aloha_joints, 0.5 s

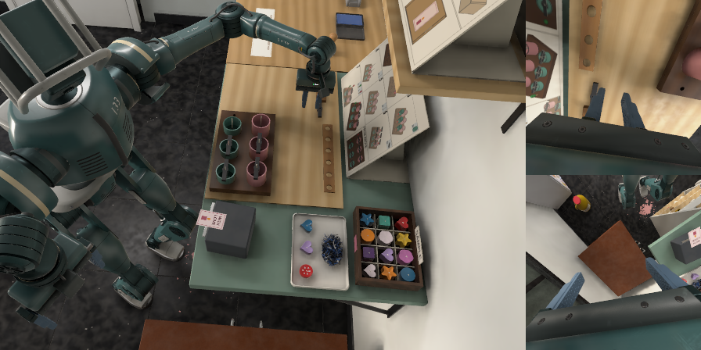R joints -8 131 33 100 -45 101 -151, 356 -322 317, 0 0 -100, 0 100 0, 110. L joints 98 71 -92 79 -88 96 -58, 465 495 86, 0 -1 -100, -91 -41 1, 30. Torso joints 371. Base. Camera 719 -362 1031, -23 49 -84, 88 48 4
[1.710, 1.246, -1.604, 1.378, -1.538, 1.678, -1.016, 0.27, -0.134, 2.295, 0.582, 1.738, -0.783, 1.756, -2.630, 1.00, 0.371, 0.000, 0.000, 0.000]

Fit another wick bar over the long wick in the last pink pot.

[1.644, 1.186, -1.611, 1.114, -1.557, 1.606, -1.223, 0.27, -0.134, 2.295, 0.582, 1.737, -0.783, 1.756, -2.630, 1.00, 0.371, 0.000, 0.000, 0.000]
